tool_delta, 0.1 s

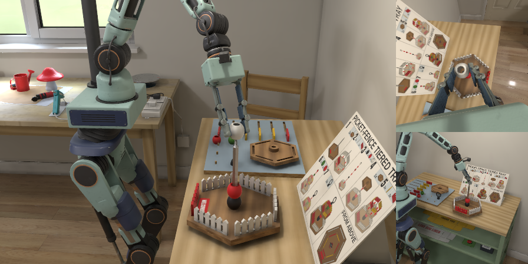R 90 422 964, 20 85 -49, -94 1 -35, 39. Base. Camera 701, -1 41 91, 100 2 0

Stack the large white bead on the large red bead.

R498500503500500500491 B500500500
